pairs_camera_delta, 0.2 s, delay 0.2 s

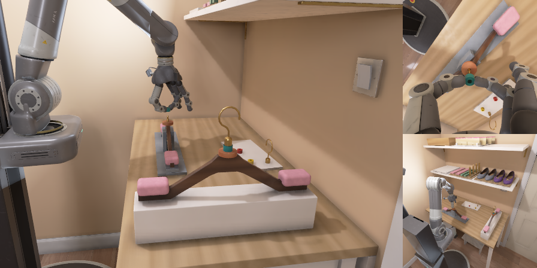R -131 -93 1210, 1 94 34, 65 -26 72, 15, tips 0 -21 157, 30 95 176, 0 18 159, -30 95 176. Base. Camera 470, 2 -95 -32

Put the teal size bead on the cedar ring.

position x=+0 y=+14 z=+4 grip=-15 thumb thumb_x=+0 thumb_y=+6 thumb_z=-2 index index_x=+0 index_y=+0 index_z=+0 middle middle_x=+0 middle_y=-8 middle_z=-4 ring ring_x=+0 ring_y=-1 ring_z=+0 | base forward=+0 left=+0 turn_left=+0.0
